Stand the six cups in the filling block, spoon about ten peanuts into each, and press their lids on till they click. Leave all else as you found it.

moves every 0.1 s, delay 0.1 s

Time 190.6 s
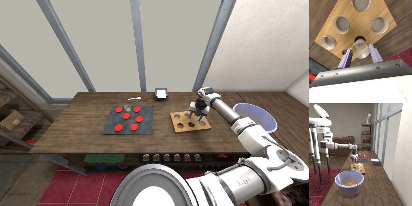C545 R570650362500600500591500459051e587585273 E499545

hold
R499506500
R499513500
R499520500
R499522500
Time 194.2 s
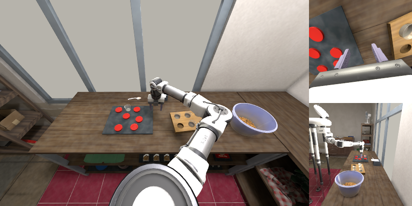C545 R500650384500600499600500493065e560585317 E499545

R448500517500492500500
R448501517500492500500
R448503516500492501500
R448505516500492501500
R448507516500493500500
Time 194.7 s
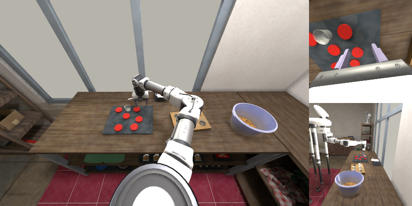C545 R472650393500600500600500508065e539585332 E499545

R449509516501493500500
R453511515501493500500
R460511513501494500500
R471508509501495500500
R482505506
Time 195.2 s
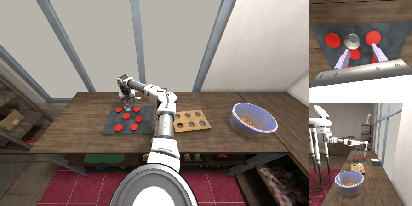C545 R446654401500600500598500520065e513587340 E499545

R491503504500499500500
R496502502500499500500
hold
hold
hold
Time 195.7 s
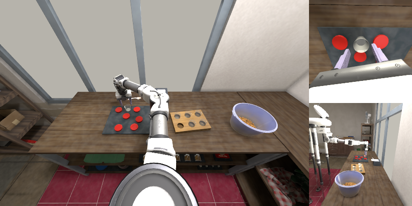C545 R441656403500600500597500524065e506588340 E499545

R501507500
R501515500
R500518500
R500515501500500500495
R500510500
